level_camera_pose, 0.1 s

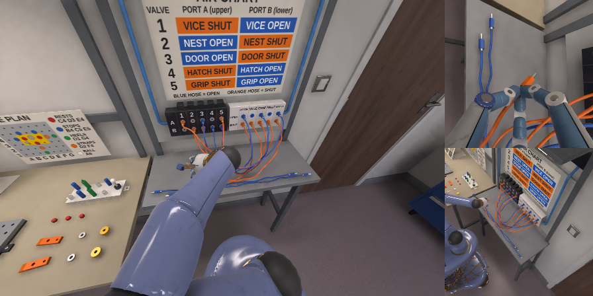R -117 467 406, -52 71 48, 32 -36 88, 1, tips 0 -6 147, 7 6 147, -8 7 147. Base. Head -10 41. Camera 617, 0 66 75, 100 0 0
R471617351448571548532464588001t500500500i500500500m500500500 B500500500 E500500

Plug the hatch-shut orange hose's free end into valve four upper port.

R475604353453570554543464583001t500514492i500498500m517488489
